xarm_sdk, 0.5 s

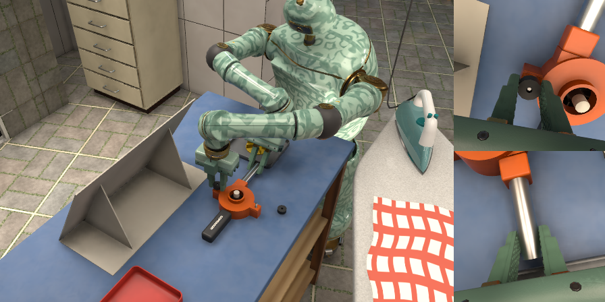R 561 177 839, 53 19 -83, 33 -94 0, 24. L 712 189 872, 0 -1 -100, -43 90 0, 25. Base. Camera 1200 868 1722, -46 -60 -66, -79 61 0
right.set_servo_cartesian([561.4, 176.9, 839.3, 179.8, -34.2, 19.7])
right.set_gripper_position(183)
left.set_servo_cartesian([712.4, 188.7, 872.4, -179.7, -0.2, -154.8])
left.set_gripper_position(191)
base.move(0.0, 0.0, 0.0)

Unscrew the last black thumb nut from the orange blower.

right.set_servo_cartesian([561.3, 176.6, 839.6, 179.8, -34.3, 19.2])
right.set_gripper_position(0)
left.set_servo_cartesian([712.3, 189.4, 872.4, -180.2, -0.1, -93.9])
left.set_gripper_position(1)
base.move(0.0, 0.2, 0.0)
